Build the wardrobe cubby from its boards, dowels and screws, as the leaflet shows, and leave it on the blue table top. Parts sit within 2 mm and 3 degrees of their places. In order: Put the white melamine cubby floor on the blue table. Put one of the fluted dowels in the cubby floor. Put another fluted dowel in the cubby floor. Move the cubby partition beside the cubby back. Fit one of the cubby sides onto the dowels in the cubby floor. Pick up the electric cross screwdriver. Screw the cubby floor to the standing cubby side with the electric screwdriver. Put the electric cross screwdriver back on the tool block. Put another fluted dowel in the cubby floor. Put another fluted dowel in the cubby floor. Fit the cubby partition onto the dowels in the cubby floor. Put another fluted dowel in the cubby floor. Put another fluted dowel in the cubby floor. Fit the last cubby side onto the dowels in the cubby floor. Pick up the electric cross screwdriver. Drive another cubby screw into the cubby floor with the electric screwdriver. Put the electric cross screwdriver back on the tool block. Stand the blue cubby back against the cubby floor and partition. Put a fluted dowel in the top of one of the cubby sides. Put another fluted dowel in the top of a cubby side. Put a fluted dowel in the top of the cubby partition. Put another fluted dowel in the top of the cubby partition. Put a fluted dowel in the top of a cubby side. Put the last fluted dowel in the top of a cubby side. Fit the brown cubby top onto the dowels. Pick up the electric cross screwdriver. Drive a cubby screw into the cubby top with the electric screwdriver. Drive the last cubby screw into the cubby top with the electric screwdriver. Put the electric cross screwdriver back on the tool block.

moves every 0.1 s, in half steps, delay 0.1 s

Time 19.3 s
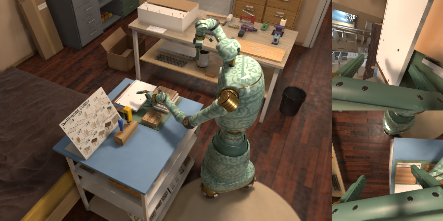C544 R558792700500600500479500402110e591764753 L451874667420544541540590482110e540852583

L484512506
L484510506500502500500
L485510504
L487508505
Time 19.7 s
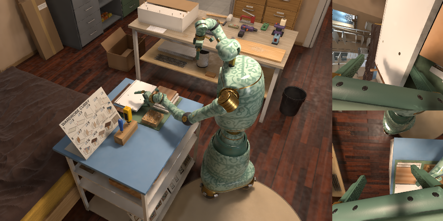C544 R558792700500600500479500402110e591764753 L446877670420544541540590481110e538848588

L493494501
L499476497
L500468496
L500466496
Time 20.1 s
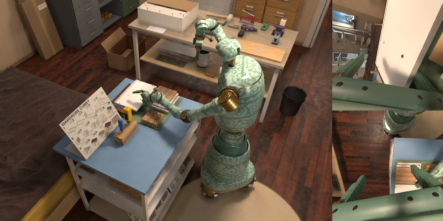C544 R558793700500600500479500402110e591764753 L443876671420544541540590481110e536846591

L502468496
L499468497
L499468497
L501470498e486464535
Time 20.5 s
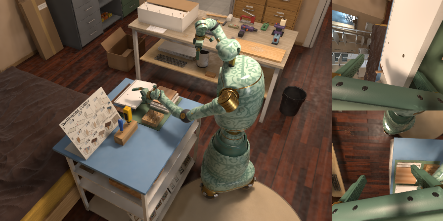C544 R558792700500600500479500402110e591764753 L442869671420544541540590481110e535844590

L503482495
hold
hold
L504498495501500498460
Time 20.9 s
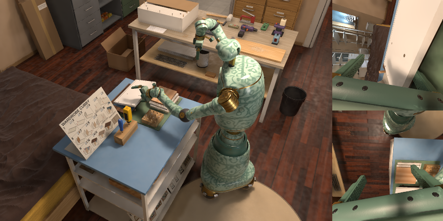C544 R558792700500600500479500402110e591764753 L441866672420544541540590481110e534843590

L504498495501500498460
L506496496500500500460
L506498496500500500460
L505498494500500500460
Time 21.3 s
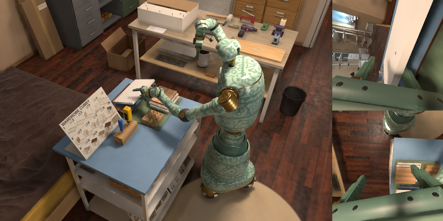C544 R558792700500600500479500402110e591764753 L441866672420544541540590481062e534843590

L505498494500500500468
hold
hold
hold
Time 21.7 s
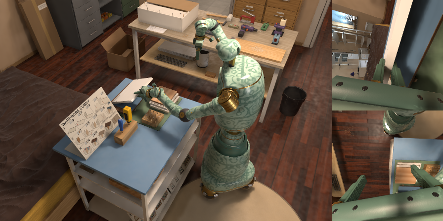C544 R558792700500600500479500402110e591764753 L441866671421545541540589480016e533843590

hold
hold
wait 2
L508494493
L508492493
